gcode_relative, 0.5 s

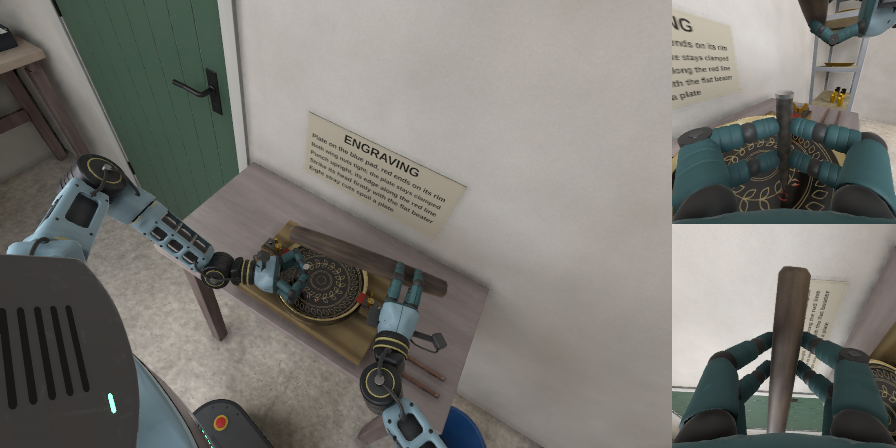R 552 -91 275, 91 42 0, 4 -7 -100, 18, tips 18 -14 130, 19 20 130, -19 17 130, -19 -18 131. L 478 89 121, 67 -74 1, -74 -67 -1, 6, tips 19 11 108, 19 -11 107, -19 -11 107, -19 11 107. Base. Camera 159 -158 855, 52 34 -79, 68 -72 13

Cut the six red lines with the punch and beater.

T1 G91 G1 X4.2 Y-1.5 Z-92.3 A-13.7 B-6.1 C0.1 S3.7
T2 G91 G1 X-0.1 Y0.3 Z-0.1 A0.0 B0.0 C0.0 S0.0
